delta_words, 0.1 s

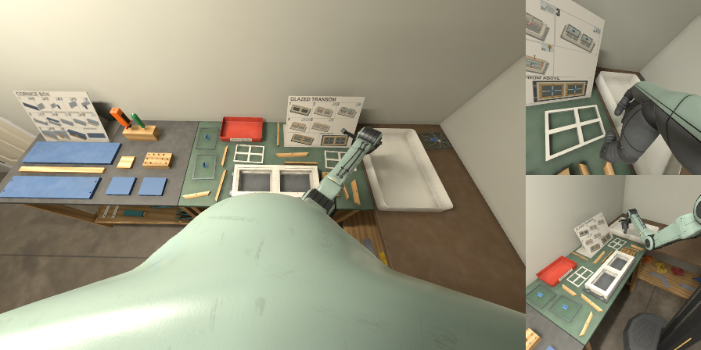R 481 745 525, 0 100 1, 79 0 62, 22, tips 22 27 129, 23 85 130, 8 52 90, -13 48 80. Base. Head 0 62. Camera 913, 0 88 47, 100 0 0

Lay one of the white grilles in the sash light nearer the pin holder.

R up 1 near 2t500499500i500500500m500500500r500500500 B537500500
